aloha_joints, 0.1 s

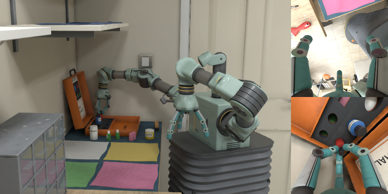R joints -47 116 21 38 -85 98 128, 410 -745 75, 10 -4 -99, 96 -28 11, 12, tips 0 -11 146, 16 9 147, -11 5 145. L joints 139 52 -96 125 -90 123 -68, 301 231 224, 0 0 -100, -17 -99 0, 142, tips 0 82 147, 71 -41 147, -71 -41 147. Torso joints 248. Base. Camera 889 1431 643, -33 -92 -21, -94 33 0
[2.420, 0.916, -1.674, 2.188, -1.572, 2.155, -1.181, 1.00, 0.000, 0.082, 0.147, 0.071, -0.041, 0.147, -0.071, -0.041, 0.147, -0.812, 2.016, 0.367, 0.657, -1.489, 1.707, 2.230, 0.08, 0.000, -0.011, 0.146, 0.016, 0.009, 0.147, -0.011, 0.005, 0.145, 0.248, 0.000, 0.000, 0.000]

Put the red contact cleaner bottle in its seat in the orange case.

[2.420, 0.916, -1.674, 2.188, -1.572, 2.155, -1.181, 1.00, 0.000, 0.082, 0.147, 0.071, -0.041, 0.147, -0.071, -0.041, 0.147, -0.818, 2.009, 0.370, 0.669, -1.486, 1.689, 2.243, 0.00, 0.000, 0.007, 0.135, -0.010, -0.006, 0.130, 0.012, -0.006, 0.129, 0.248, 0.000, 0.000, 0.000]
